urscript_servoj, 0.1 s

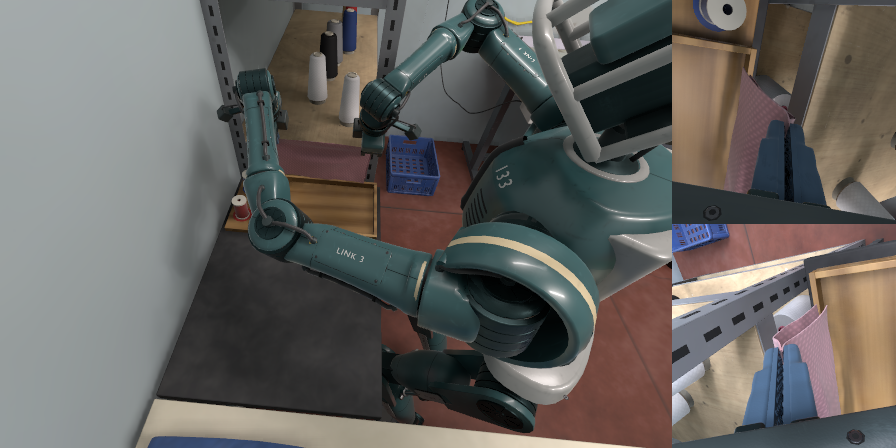R joints 110 19 -106 108 -92 98 52, 436 -105 177, 26 -40 -88, -49 73 -47, 2. L joints 79 13 -61 61 73 -80 -105, 637 23 181, 27 -39 -88, 47 -74 47, 2. Torso joints 355. Base. Camera 107 496 686, 36 -53 -77, -79 -61 4
servoj([1.9263, 0.3304, -1.8530, 1.8826, -1.6009, 1.7108, 0.9000]) # right
rq_move(249) # right
servoj([1.3812, 0.2255, -1.0586, 1.0624, 1.2777, -1.3939, -1.8345]) # left
rq_move(249) # left
set_torso([0.355])
set_base([0.000, 0.000, 0.0000])

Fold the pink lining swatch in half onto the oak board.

servoj([1.8988, 0.3231, -1.8727, 1.8866, -1.6266, 1.6934, 0.9199]) # right
rq_move(248) # right
servoj([1.3492, 0.2351, -1.0625, 1.0783, 1.2644, -1.3675, -1.8351]) # left
rq_move(248) # left
set_base([0.000, 0.000, -0.0002])
